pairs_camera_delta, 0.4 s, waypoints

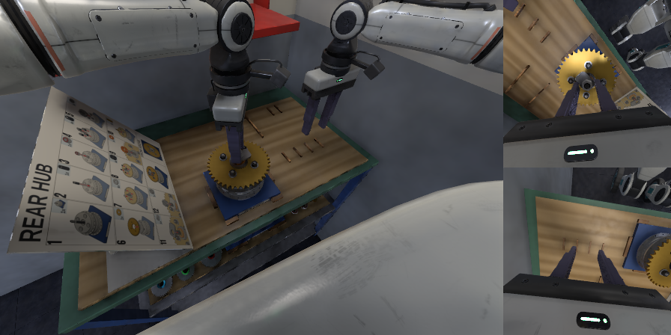R 188 -122 551, 0 62 79, -88 37 -29, 54. L -35 -41 460, 0 62 78, -9 78 -62, 39. Base. Head -24 52. Camera 501, 0 -62 -79

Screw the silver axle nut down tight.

R: position x=+0 y=+0 z=+0 | L: position x=+0 y=+0 z=+0 rotation rx=+0.0 ry=+0.1 rz=+0.1 grip=-39 | base forward=+0 left=+0 turn_left=+0.0 | head pan=+0.1 tilt=+0.0
